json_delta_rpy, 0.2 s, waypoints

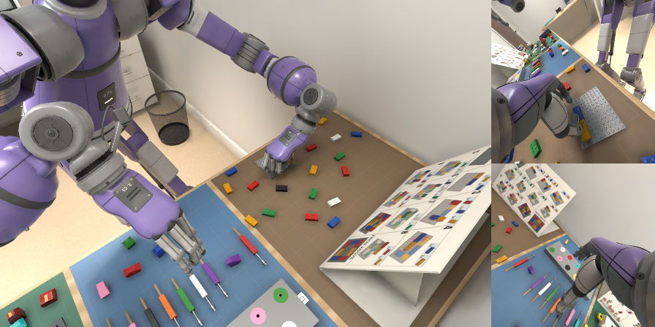R 419 -206 225, 0 0 -100, 100 0 0, 96, tips 15 -12 123, 21 106 124, 4 106 125, -13 107 122. L 432 176 17, 0 0 -100, 39 92 0, 15, tips 17 -26 107, 17 -70 109, 6 -43 74, -10 -40 66. Base. Camera 658 -331 655, -37 55 -75, 85 52 -4

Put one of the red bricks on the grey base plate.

{"right": {"position": {"x": -0.2, "y": 0.0, "z": -0.1}}, "left": {"position": {"x": 23.4, "y": -14.7, "z": 15.0}, "rotation": {"roll": 0.0, "pitch": 0.0, "yaw": 7.5}, "grip": 0.21, "thumb": {"thumb_x": 0.0, "thumb_y": 3.0, "thumb_z": -1.0}, "index": {"index_x": -0.3, "index_y": -0.8, "index_z": -1.2}, "middle": {"middle_x": 0.0, "middle_y": -0.9, "middle_z": 0.6}, "ring": {"ring_x": 0.0, "ring_y": -0.2, "ring_z": 0.3}}, "base": {"forward": -0.1, "left": 0.3, "turn_left": 0.0}}
